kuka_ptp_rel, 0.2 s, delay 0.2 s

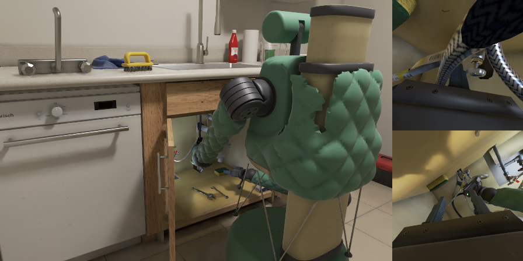R joints -13 12 -14 105 -30 -18 60, 667 -193 96, 96 8 -26, 1 94 33, 58. L joints 43 -7 -39 39 43 -35 -23, 980 -192 67, 49 -53 -69, 66 74 -10, 0. Torso joints 284. Base. Camera -735 931 906, 82 -50 -28, -52 -85 1

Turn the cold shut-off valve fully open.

L: PTP_REL {A1 0.28, A2 -0.18, A3 0.07, A4 -0.59, A5 -0.16, A6 0.25, A7 0.14}
